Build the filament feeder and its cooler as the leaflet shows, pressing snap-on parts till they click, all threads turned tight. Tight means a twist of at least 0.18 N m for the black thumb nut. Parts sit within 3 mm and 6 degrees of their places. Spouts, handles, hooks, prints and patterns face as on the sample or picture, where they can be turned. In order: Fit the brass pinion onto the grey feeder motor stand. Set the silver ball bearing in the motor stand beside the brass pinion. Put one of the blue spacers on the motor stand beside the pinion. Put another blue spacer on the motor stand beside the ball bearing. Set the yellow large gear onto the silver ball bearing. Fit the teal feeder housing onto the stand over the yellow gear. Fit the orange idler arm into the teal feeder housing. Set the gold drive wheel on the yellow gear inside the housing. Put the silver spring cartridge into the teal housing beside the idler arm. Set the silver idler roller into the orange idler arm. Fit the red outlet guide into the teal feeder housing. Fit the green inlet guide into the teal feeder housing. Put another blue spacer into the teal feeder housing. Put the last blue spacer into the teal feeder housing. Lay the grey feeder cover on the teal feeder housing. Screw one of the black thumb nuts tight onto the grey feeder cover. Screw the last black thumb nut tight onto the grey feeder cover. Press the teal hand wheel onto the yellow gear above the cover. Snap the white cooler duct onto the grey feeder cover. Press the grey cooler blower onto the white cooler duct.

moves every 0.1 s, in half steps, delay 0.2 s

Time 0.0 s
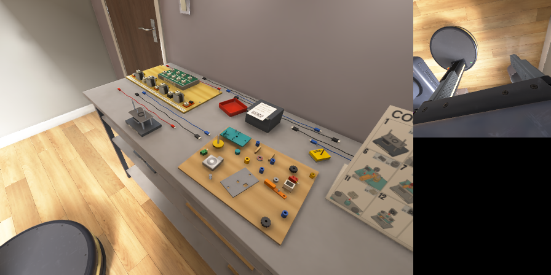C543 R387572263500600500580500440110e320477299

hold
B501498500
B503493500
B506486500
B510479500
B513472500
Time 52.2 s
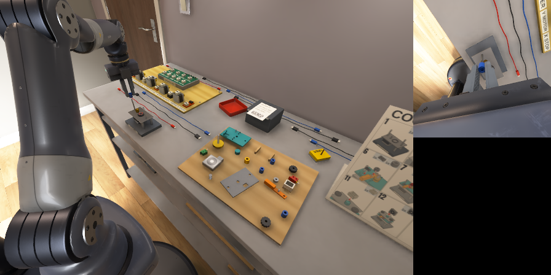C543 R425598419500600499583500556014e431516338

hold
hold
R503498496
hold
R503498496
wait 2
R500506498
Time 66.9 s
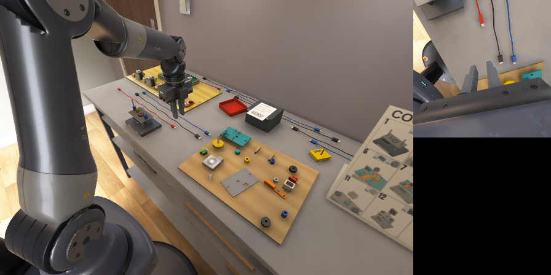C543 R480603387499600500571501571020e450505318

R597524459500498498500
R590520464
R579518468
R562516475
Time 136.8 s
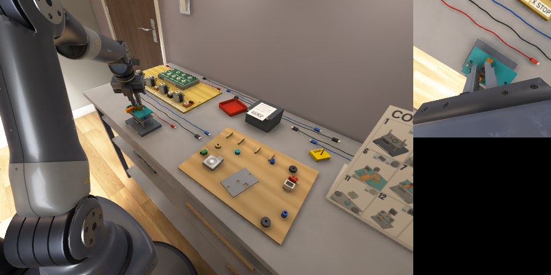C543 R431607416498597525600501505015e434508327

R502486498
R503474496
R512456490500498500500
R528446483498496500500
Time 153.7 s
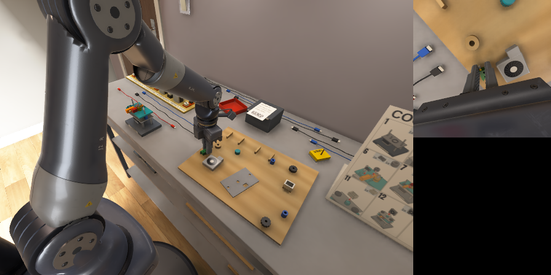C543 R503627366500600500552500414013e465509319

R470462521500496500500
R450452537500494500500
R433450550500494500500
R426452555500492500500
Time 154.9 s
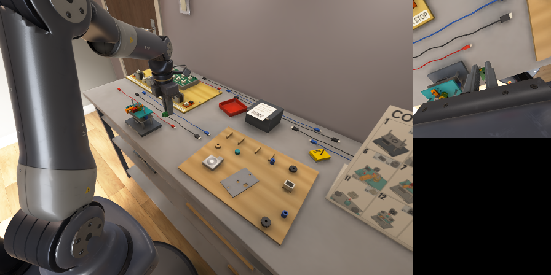C543 R465603396500600500564500423013e447506322

R419472560500490502500
R419480560500490502500
R436506549500494500500
R455528534502496500500
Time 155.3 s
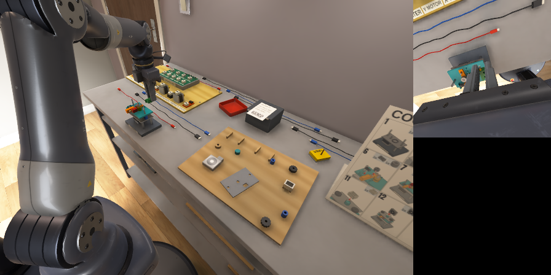C543 R447597411500600500569500428013e440510329

R476532518
R493522503
R501512496
hold
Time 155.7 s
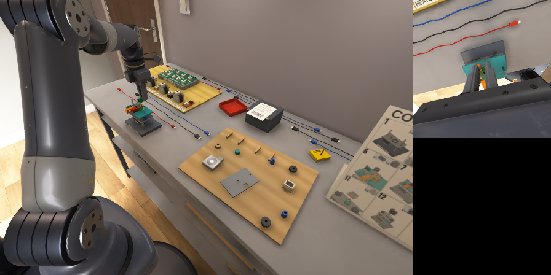C543 R439602417500600500571500429013e436515337

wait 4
R503498496
hold
hold
hold
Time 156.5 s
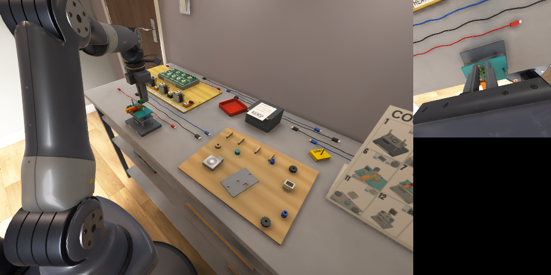C543 R439603417500600500571500429013e437515337

R502510498500498500500
R502522498
R500522498
R500512498
R501510496
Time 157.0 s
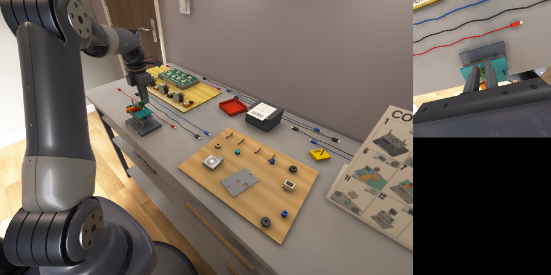C543 R439606417500600500572500430013e437516338

R501510496
R500506498
hold
hold
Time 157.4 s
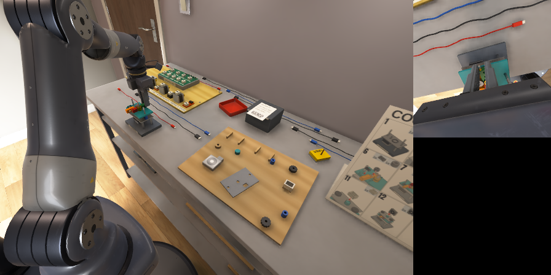C543 R439608417500600500571500430013e437516339

R500500498500500500510
R502500498500500500506
hold
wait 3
R500498498
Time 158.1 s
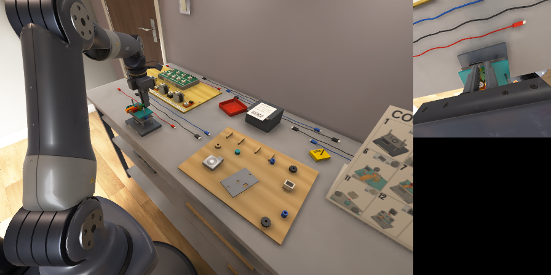C543 R439609417500600500571500430013e437517339

hold
hold
R501486496
R505476495500498500500
R530472481500492500500
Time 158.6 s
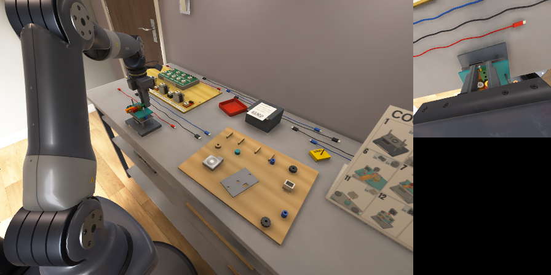C543 R439609417500600500571500430019e437517339

R559478468500486500500
R580488456502482500500
R591498450500480500500
R593504449500478500500
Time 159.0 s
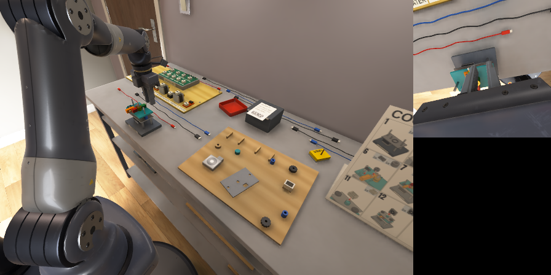C543 R448604413500600500577500436019e439514335

R595510449500476500505
R595510449500478498500
R595510449500478498500
R595510449500478500500
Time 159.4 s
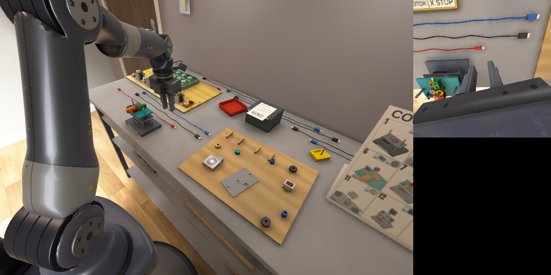C543 R469605401499600501586501450024e447510328

R593512449498478500500
R593514449498478498500
R593514450500478498500
R595512449500478500500
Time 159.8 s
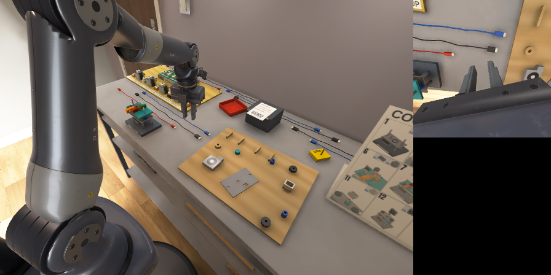C543 R489608390499600500594501465024e455509324

R593512449500478500500
R593514449500478498500
R593514449500476498500
R593514450500478498500
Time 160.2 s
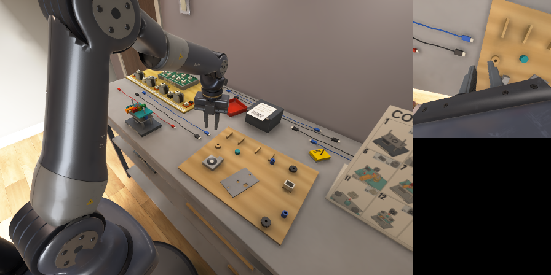C543 R510611379499600501598501481024e464510321

R593514450498478500500
R593514450498478500500
R593516449500478498500
R593516449500478498500
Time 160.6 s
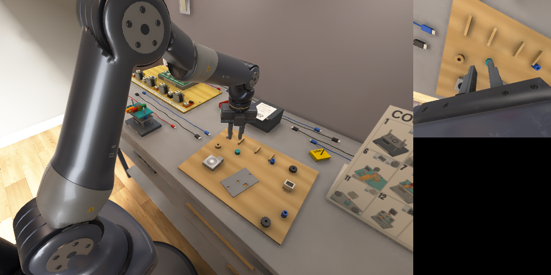C543 R530615368499600500600501499024e474514318

R589514452500478500500
R577512460500482500500
R561510467500486498500
R548506472500488498500
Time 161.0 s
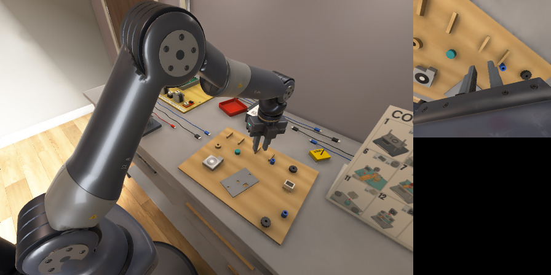C543 R551618357499600500599501515024e486520316

R537506478498490500500
R519502487
hold
hold
